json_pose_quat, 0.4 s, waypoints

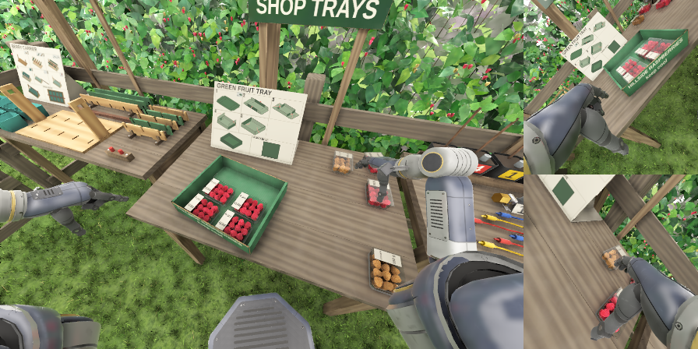R 449 -410 108, 0 1 -100, 100 2 0, 96, tips 16 -25 116, 21 119 116, 4 119 117, -13 120 114, -28 116 93. L 377 387 163, 10 -10 -99, -70 70 -14, 72, tips 15 12 123, 15 -105 124, 6 -44 75, -10 -40 67, -22 -39 60. Base. Head -6 49. Camera 110 -7 580, 66 -7 -75, -10 -100 0
{"right": {"position": [0.449, -0.410, 0.108], "rotation": [0.003, -0.700, -0.714, -0.005], "gripper": 0.096, "thumb": [0.016, -0.025, 0.116], "index": [0.021, 0.119, 0.116], "middle": [0.004, 0.119, 0.117], "ring": [-0.013, 0.120, 0.114], "little": [-0.028, 0.116, 0.093]}, "left": {"position": [0.377, 0.387, 0.163], "rotation": [0.027, -0.381, 0.922, -0.064], "gripper": 0.072, "thumb": [0.015, 0.012, 0.123], "index": [0.015, -0.105, 0.124], "middle": [0.006, -0.044, 0.075], "ring": [-0.010, -0.040, 0.067], "little": [-0.022, -0.039, 0.060]}, "base": [0.000, 0.000, 0.000], "head": [-0.099, 0.849]}

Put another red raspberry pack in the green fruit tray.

{"right": {"position": [0.448, -0.470, 0.103], "rotation": [0.002, -0.796, -0.606, -0.001], "middle": [0.004, 0.120, 0.116], "ring": [-0.013, 0.121, 0.113]}, "left": {"position": [0.377, 0.388, 0.162], "rotation": [0.025, -0.383, 0.921, -0.065], "gripper": 0.071, "ring": [-0.010, -0.041, 0.066], "little": [-0.021, -0.039, 0.059]}, "head": [-0.101, 0.848]}
